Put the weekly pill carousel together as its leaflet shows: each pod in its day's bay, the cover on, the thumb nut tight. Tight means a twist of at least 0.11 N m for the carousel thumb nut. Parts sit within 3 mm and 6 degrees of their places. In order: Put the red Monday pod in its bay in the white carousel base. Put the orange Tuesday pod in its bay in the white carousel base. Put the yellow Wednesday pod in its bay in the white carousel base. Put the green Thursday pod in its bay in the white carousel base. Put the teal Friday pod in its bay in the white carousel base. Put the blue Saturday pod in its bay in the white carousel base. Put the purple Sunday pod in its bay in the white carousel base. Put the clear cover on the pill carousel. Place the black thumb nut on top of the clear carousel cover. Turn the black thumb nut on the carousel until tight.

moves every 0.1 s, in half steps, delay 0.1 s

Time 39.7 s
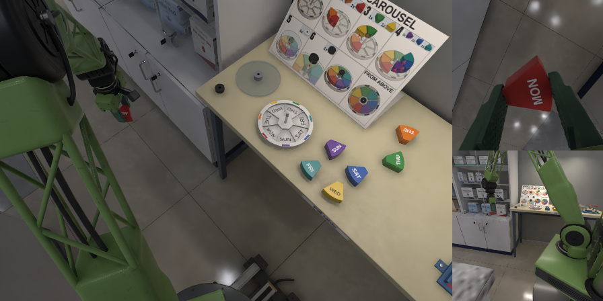C564 R416701382500600500489500401047e440551309

R500456500e500458500
R500460502e498458502
R500458500e498458502
R500458500e500458500
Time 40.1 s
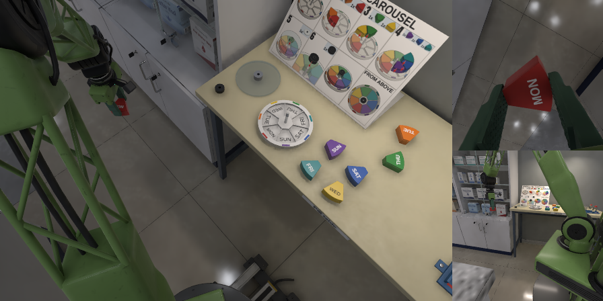C564 R416692382500600500489500401047e440542309

R500456500e500458498
R500458500e500458500
R500460500e498458502
R500458500e498458500
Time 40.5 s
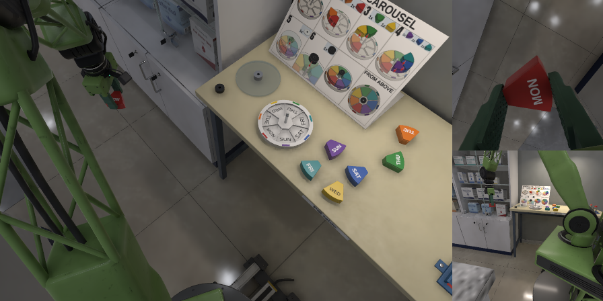C564 R416684382500600500489500401047e440535309

R500458500e500458500
R500456500e500458498
R500458500e500458500
R500462500e498460502
